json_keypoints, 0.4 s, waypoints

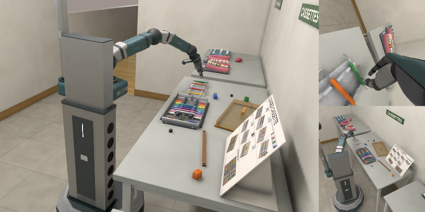R 754 -374 70, -1 -47 -88, 99 12 -7, 4, tips 15 33 124, 15 61 125, 6 43 74. Base. Camera -1144 -819 656, 85 34 -41, 40 -91 7
{"arm": {"points": [754.6, -317.7, 175.6, 742.0, -375.9, 70.7, 765.8, -373.0, 69.1], "thumb": [15.1, 33.0, 124.0], "index": [15.4, 60.7, 125.5], "middle": [6.4, 43.3, 74.2]}, "base": [0.0, 0.0, 0.000]}

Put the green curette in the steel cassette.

{"arm": {"points": [755.1, -312.6, 132.4, 742.7, -370.7, 27.5, 766.6, -367.8, 25.8], "thumb": [15.2, 32.8, 124.1], "index": [15.0, 60.6, 125.4], "middle": [6.3, 43.1, 74.1]}, "base": [0.0, 0.0, -0.001]}
